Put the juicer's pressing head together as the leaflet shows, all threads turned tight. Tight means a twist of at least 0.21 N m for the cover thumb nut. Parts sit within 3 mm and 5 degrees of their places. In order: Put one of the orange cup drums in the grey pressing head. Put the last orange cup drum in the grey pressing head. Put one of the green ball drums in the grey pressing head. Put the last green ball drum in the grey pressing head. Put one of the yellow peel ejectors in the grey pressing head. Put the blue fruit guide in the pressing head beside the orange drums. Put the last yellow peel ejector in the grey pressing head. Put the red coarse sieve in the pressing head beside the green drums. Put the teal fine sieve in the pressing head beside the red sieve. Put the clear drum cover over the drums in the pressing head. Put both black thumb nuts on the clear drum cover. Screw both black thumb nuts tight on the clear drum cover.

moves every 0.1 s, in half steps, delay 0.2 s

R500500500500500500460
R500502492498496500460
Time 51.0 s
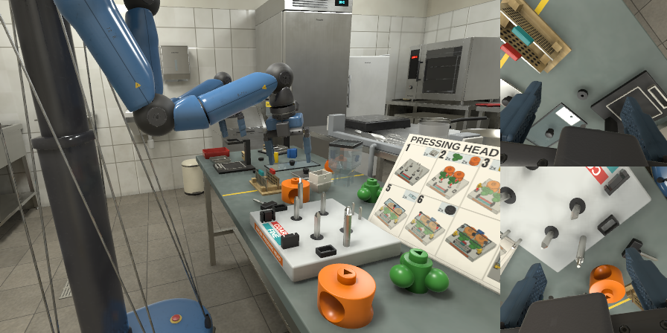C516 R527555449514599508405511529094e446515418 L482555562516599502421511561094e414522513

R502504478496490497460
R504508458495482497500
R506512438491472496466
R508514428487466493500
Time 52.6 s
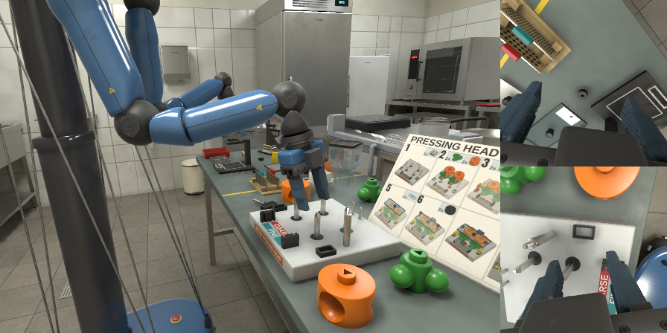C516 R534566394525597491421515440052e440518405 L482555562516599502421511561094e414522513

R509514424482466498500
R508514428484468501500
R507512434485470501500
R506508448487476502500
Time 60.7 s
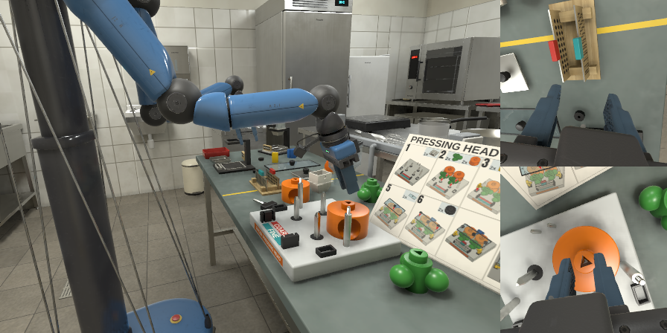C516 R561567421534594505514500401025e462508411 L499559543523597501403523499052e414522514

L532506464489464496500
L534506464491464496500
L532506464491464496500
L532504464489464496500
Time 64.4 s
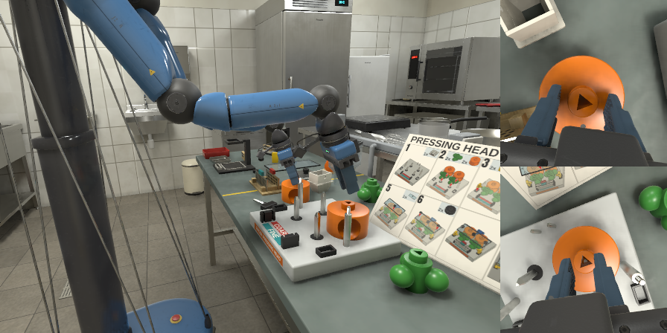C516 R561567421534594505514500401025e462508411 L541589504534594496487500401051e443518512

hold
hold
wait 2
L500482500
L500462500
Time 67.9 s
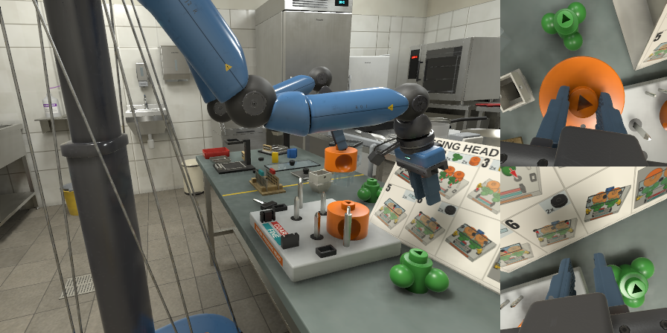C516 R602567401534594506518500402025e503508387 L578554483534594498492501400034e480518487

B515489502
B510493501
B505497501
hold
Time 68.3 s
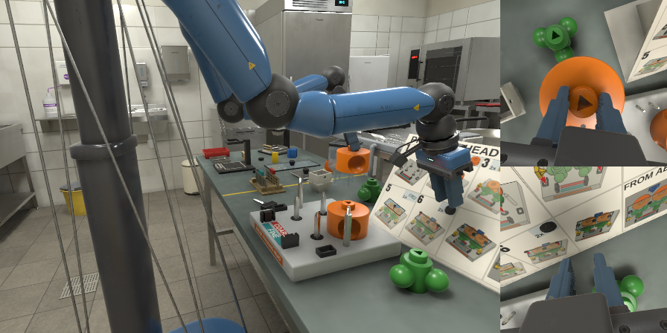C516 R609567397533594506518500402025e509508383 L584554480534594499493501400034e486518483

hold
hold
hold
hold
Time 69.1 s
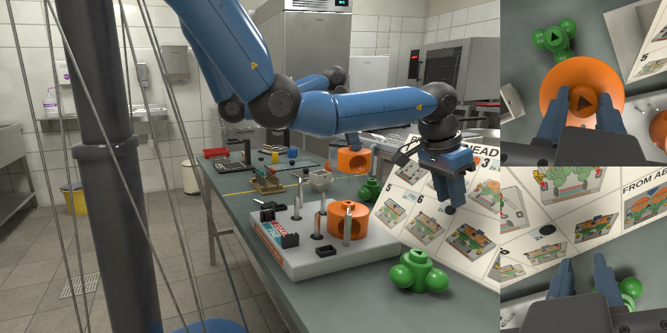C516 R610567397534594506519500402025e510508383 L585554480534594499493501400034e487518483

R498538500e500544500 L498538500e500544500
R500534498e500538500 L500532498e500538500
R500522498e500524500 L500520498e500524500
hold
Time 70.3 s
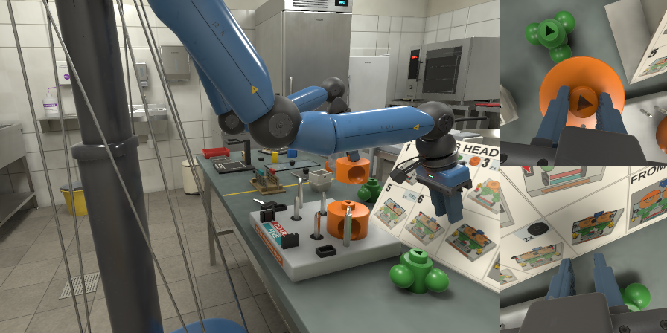C516 R610576398534594506519500402025e510517383 L582561478534594498492501400034e485528482

L435466438498510500500
L430476433498508501500
L431492431498508501500
L432504433498508500500
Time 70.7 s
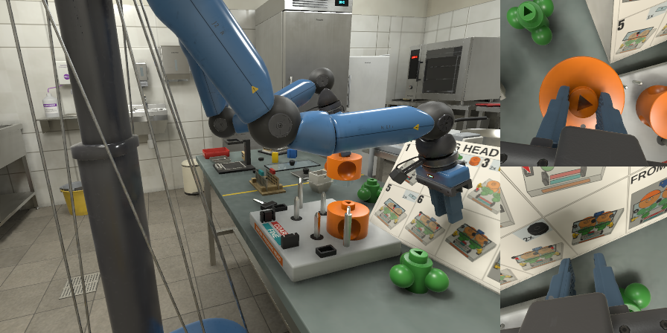C516 R609576398534594506519500402025e511517383 L571554466534594496487500401034e479529481

L437512441500508500500
L447514449500506500500
L462510463500504500500
L475506477500504500500
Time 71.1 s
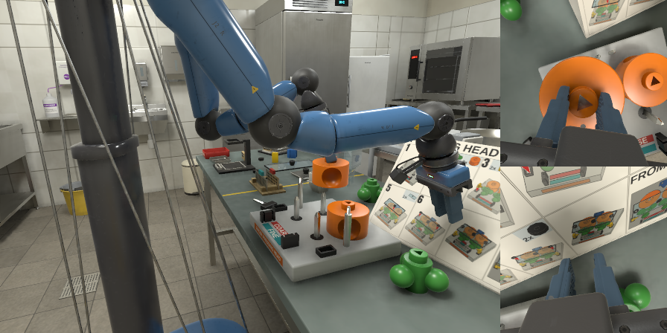C516 R609576397534594506519500402025e510517383 L556556451533594493481500402034e466531481

L488504489
hold
hold
hold
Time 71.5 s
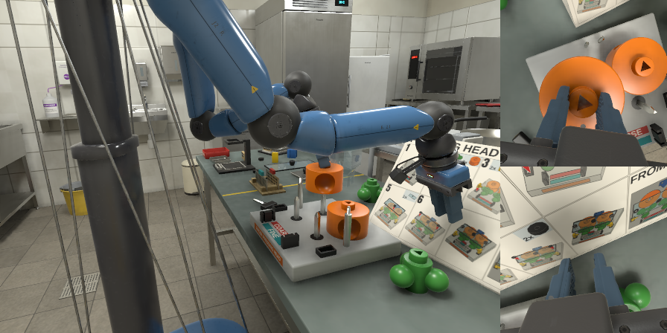C516 R609576398534594506519500402025e510517383 L552558448533594493479500402034e464531481

hold
hold
L498496500
hold
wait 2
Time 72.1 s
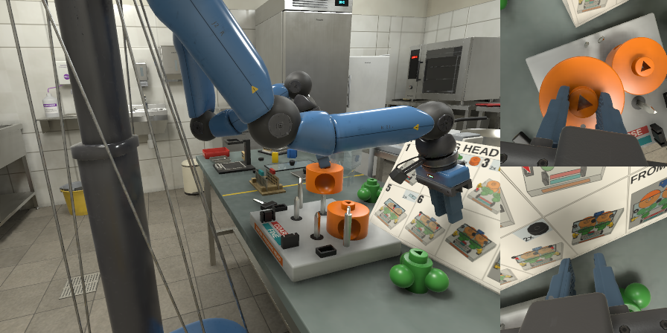C516 R609576398534594506519500402025e510517383 L552558448533594493479500402034e464531481

L498508500
L498516501
L498516501499502498500
L500514500
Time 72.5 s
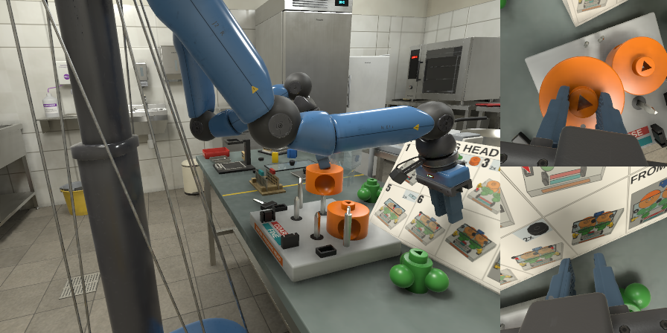C516 R609576397534594506519500402025e510517383 L552560448533594493479500402034e463531482

L500520500500500500500
L498528500
L498536500
L498542500
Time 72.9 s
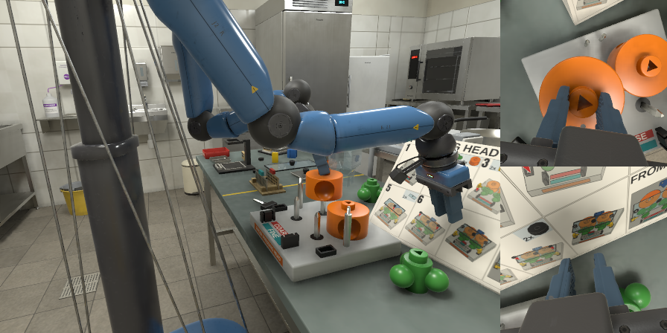C516 R609576398534594506519500402025e510517383 L552565448534594492478500402034e461531482

L500544500
L500542502
L498532501
L498520500
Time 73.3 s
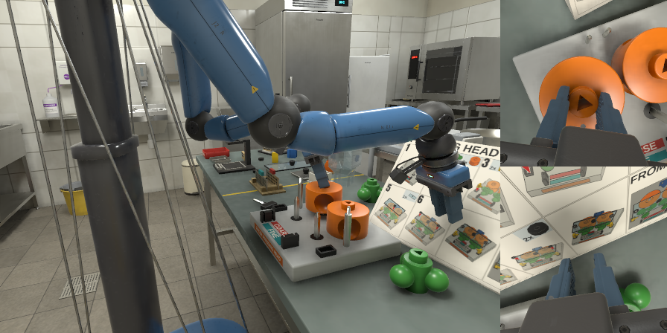C516 R609576398534594506519500402025e510517383 L552575448534594492478500402034e459531483

L498510500
hold
hold
L498500501500500500510
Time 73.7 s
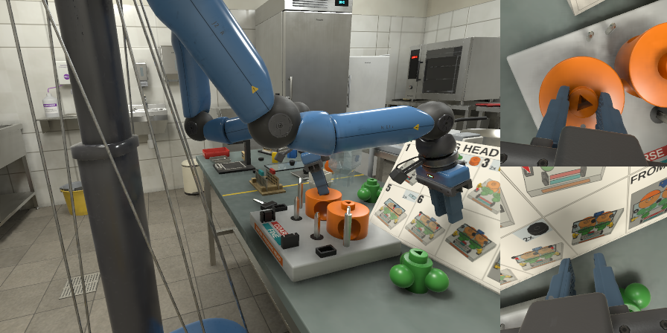C516 R609576397534594506519500402025e510517383 L552578448534594492478500402034e459531483

hold
hold
hold
hold
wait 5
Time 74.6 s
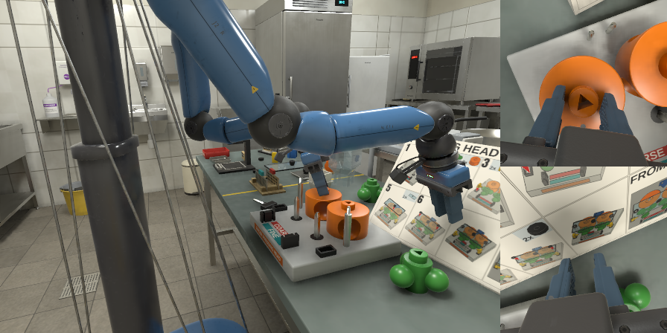C516 R609576398534594506519500402025e510517383 L552578449534594492478500402044e459532483

R493498496500500500527 L498492500
R478496488500502500500 L494476500
R456494477500504500500 L484460514500496502500
R437490463500506500500 L475450535500488502500
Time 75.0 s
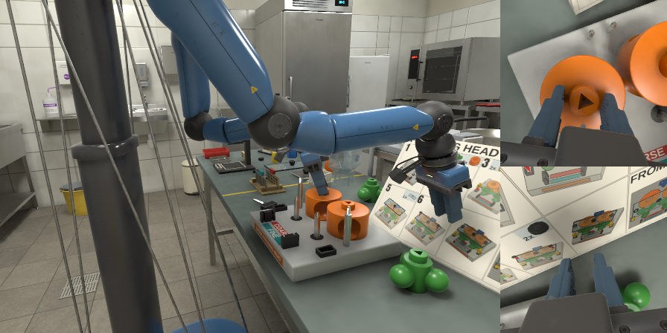C516 R608576397534594506518500402026e508519382 L552577449534594492478500402044e458531484

R422488457500506500500 L473450557498480501500
R415488454500506500500 L474458578498474501500
R421490455500506500500 L475466591500470502500
R431490462500506500500 L476468593500468502500
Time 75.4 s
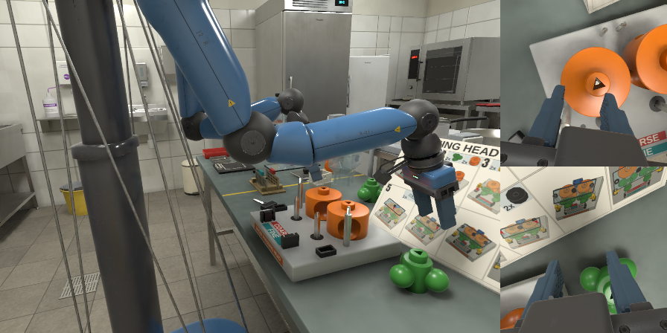C516 R596574390534594505515500401052e497525379 L548567456534594494487499401044e454531485

R446492470500504502500 L478468594500468502500
R464496478500502502500 L478468594500468502500
R478498488 L476470595500466500500
R491500496500502500500 L476468595500466500500
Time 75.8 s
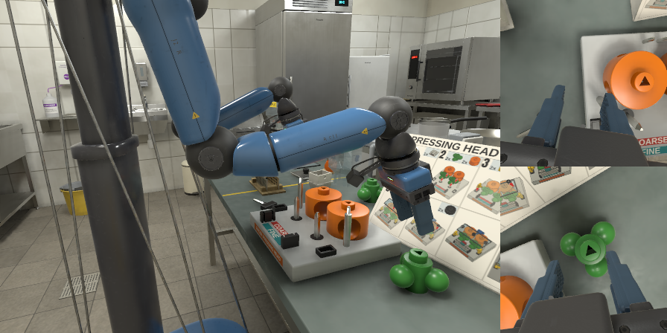C516 R580571381534594504511500401052e480530376 L541559478533594501513497401044e447531484

R498500500 L478468594498468500500
L478468594499468498500
L478470587500470498500
L480474578500472500500
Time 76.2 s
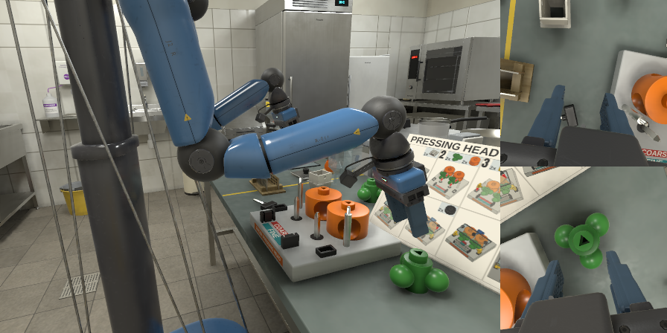C516 R578571380534594504510500400052e479530376 L537553496532594507534495406044e446531482

L487480561500478500500
L492486541502486499500
L494492523502492499500
L498496510
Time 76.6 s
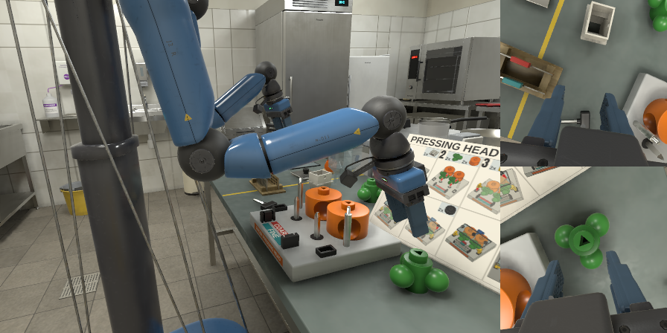C516 R578571380534594503510500400052e479530376 L532547514531594512553494415044e450531480

hold
hold
hold
hold
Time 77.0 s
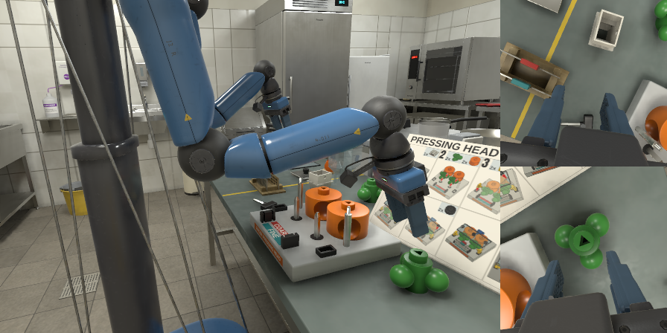C516 R578571380534594503510500400052e479530376 L532546516532594514555494416044e450531480

L501500502
hold
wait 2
R506514500
R512530501
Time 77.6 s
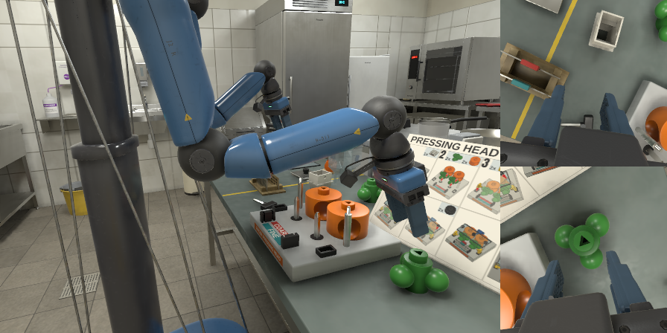C516 R578571380534594503510500400052e479530376 L532546516532594514555494416044e450531480

R518546501
R522556502
R520552501
R516542502
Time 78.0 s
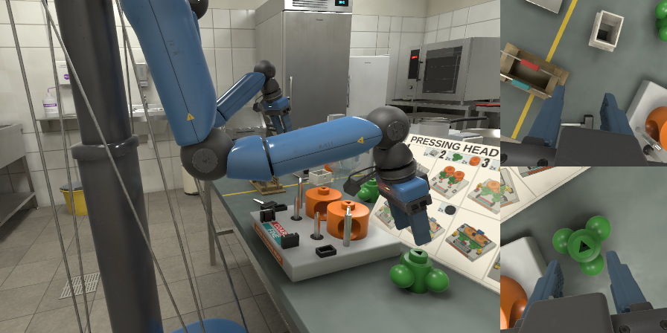C516 R581579380534594503510500400052e482529376 L532546516532594514555494416044e450531480

R510530501
R508522502
R504512501
hold
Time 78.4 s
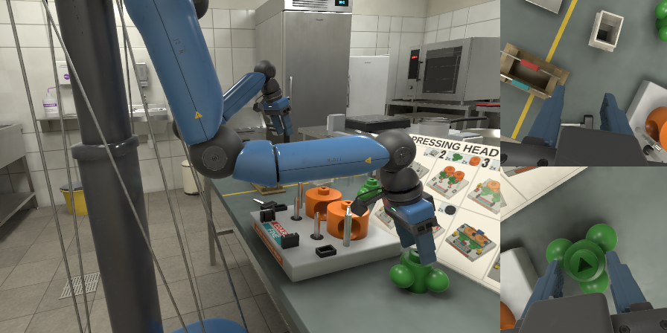C516 R584588380534594503510500400052e485529376 L532546516532594514555494416044e450531480

hold
R498500500500500500473
hold
R500498500
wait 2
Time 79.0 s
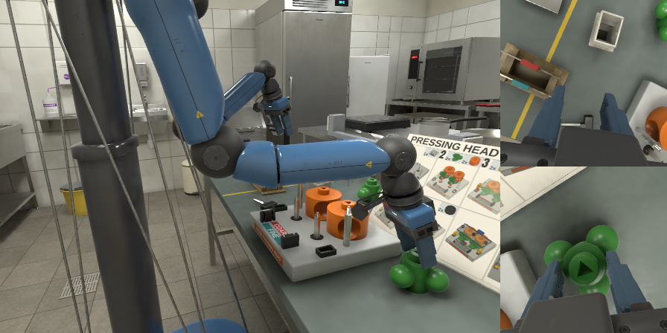C516 R585589380534594503510500400052e485529376 L532546516532594514555494416044e450531480

R500500500
hold
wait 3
R500480500
R498456501
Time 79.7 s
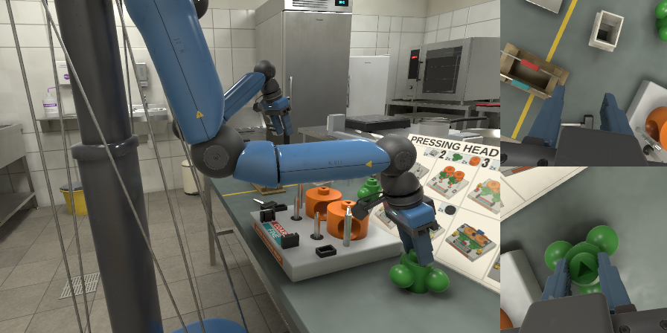C516 R585589380534594503510500400033e485529376 L532546516532594514555494416044e450531480

R492428508
R482406514500498500500
R475394518
R472394520
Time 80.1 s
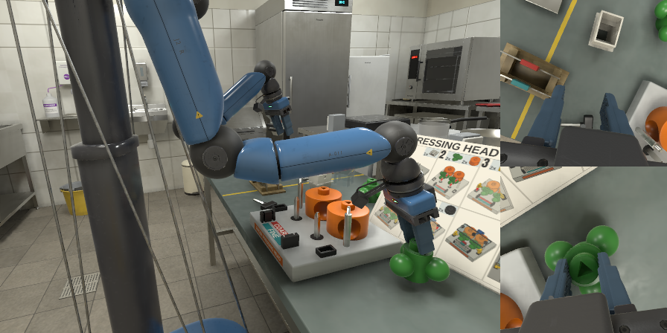C516 R584580381534594503510500400033e484529376 L532546516531594514555494416044e450531480

R472394522
R469398525500498500500
R456406534
R443420545502498499500
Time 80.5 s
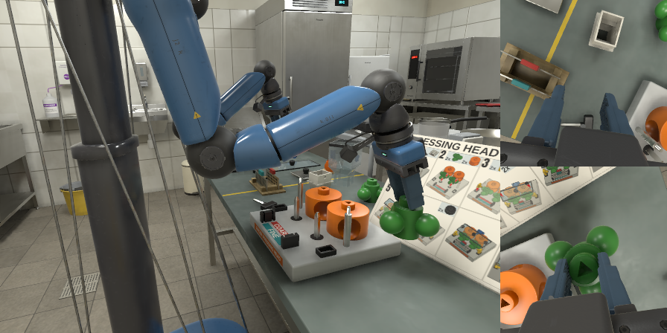C516 R577554386534594504511500401033e483529378 L532546516532594514555494416044e450531480

R428444556504498499500
R418468564506496500500
R413486567507496498500
R412500568507498498500
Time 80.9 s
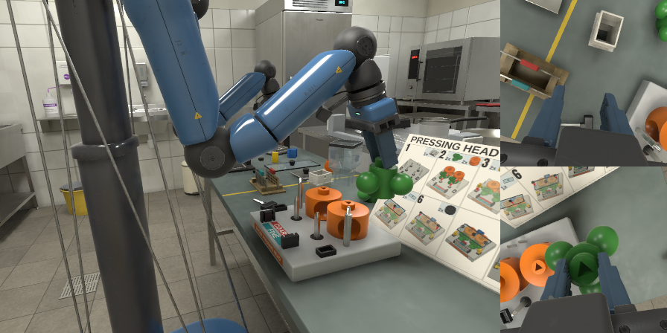C516 R564540397535594506512502401033e477530379 L532546516531594514555494416044e450531480

R418522564504498499500
R426544557
R449564537496500501500
R473574518493500504500
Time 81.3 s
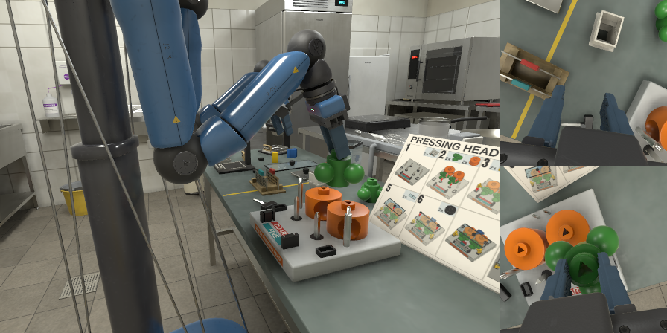C516 R545542411536593510514505401033e462532376 L532546516532594514555494416044e450531480

R488562505493500504500
R498540500
R500518500498500500500
hold
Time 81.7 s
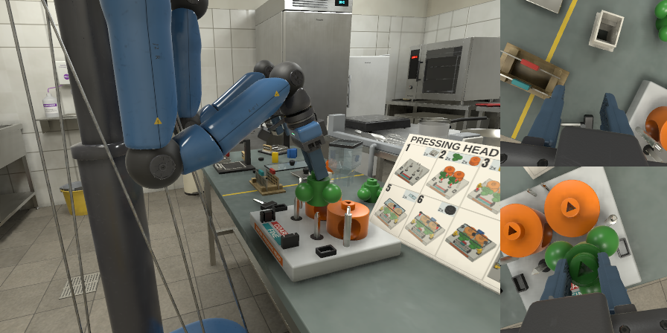C516 R540556414534594505514500401033e457531372 L532546516532594514555494416044e450531480

hold
hold
hold
hold
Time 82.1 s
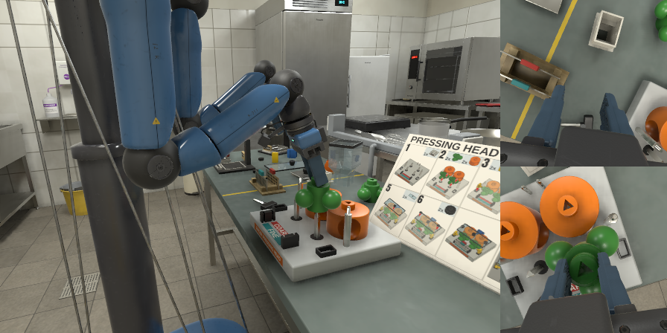C516 R540558414534594505514500401033e457531372 L532546516532594514555494416044e450531480

hold
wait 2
R500506500
R500516500
R500518500
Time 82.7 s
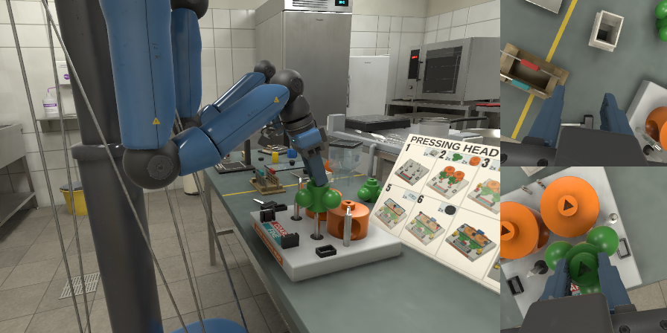C516 R540558415534594505514500401033e456531372 L532546516532594514555494416044e450531480

R500516500
R498520500
R498528500
R498536500
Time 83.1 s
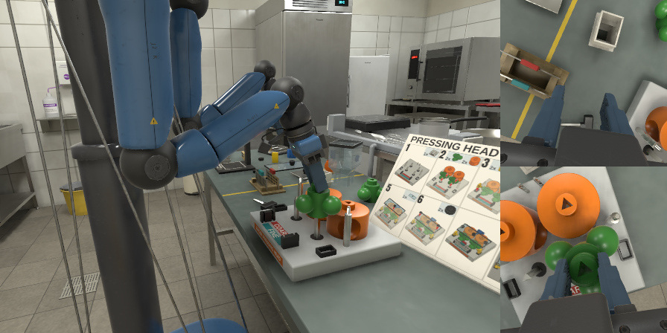C516 R540562415534594505514500401033e456531372 L532546516532594514555494416044e450531480

R500542500
R500544500
R500542500
R498534500
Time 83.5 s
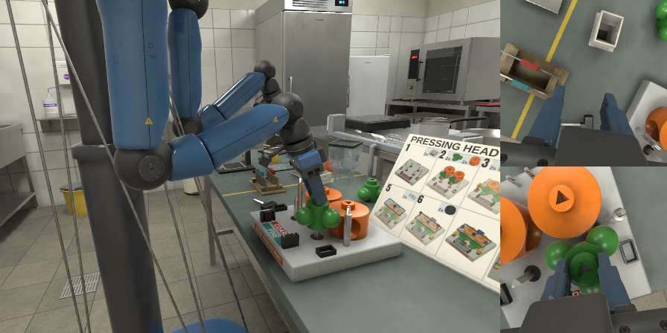C516 R540572415534594505514500401033e453531370 L532546516532594514555494416044e450531480

R498522500
R498510500
hold
hold
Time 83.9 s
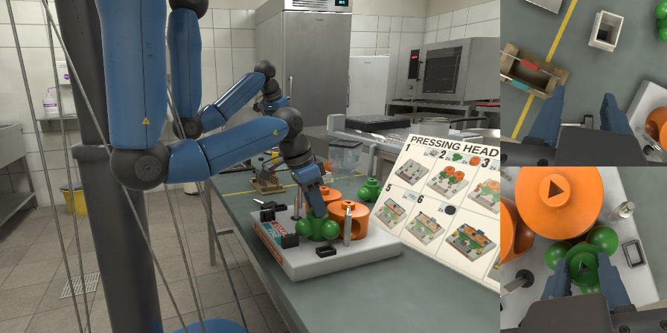C516 R540578414534594505514500401033e452531370 L532546516532594514555494416044e450531480

R500502500500500500511
hold
hold
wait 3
R496490499 L509502496500502500508
